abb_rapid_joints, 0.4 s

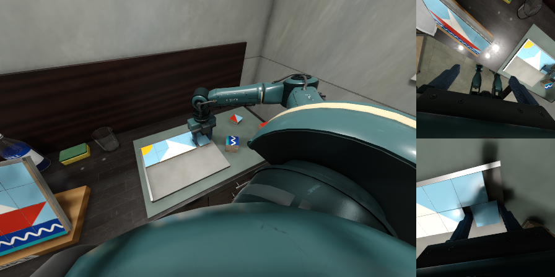R joints 68 69 -82 105 -101 80 54, 420 -351 36, 1 0 -100, -29 -96 0, 61. L joints 122 27 -94 81 -63 105 -123, 462 122 375, 0 0 -100, 1 -100 0, 110. Torso joints 440. Base. Head -45 46. Camera 86 -56 499, 49 -49 -72, -70 -71 0
T_ROB_R: MoveAbsJ [68.2,68.9,-82.3,105.4,-101.3,79.9,53.8], vmax, fine, tool0;
T_ROB_R: g_MoveTo 61.1;
T_ROB_L: MoveAbsJ [122.2,27.1,-93.5,81.4,-62.7,105.3,-122.5], vmax, fine, tool0;
T_ROB_L: g_MoveTo 110.0;
Set_torso [440.2];
Set_base [0.0,0.0,0.0];
Set_head [-44.6,46.0];

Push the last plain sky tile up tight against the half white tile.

T_ROB_R: MoveAbsJ [65.8,73.6,-79.6,104.7,-92.8,71.3,46.5], vmax, fine, tool0;
T_ROB_L: MoveAbsJ [122.2,27.1,-93.5,81.3,-62.8,105.3,-122.6], vmax, fine, tool0;
Set_base [-0.2,0.0,0.0];
